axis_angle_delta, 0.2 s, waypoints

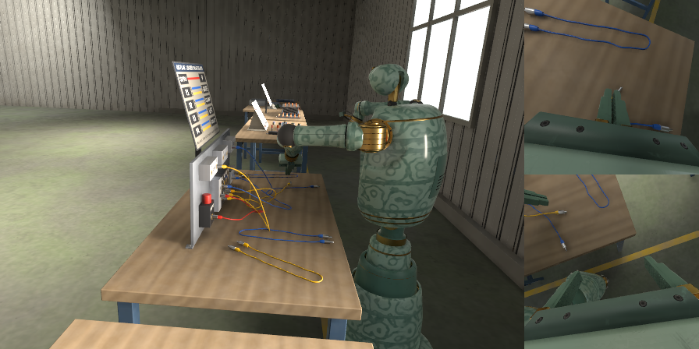R 387 -324 1068, 38 15 -91, 38 -93 1, 110. L 562 -48 930, 37 -46 -81, -78 -62 0, 3. Base. Camera -351 1580 1429, 53 -81 -27, -83 -56 4

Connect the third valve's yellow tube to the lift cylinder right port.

right position: 0.0 0.0 0.0
left position: -0.4 -1.2 -0.9; rotation: 0.01 0.02 -1.00 3.4; gripper: 0.7
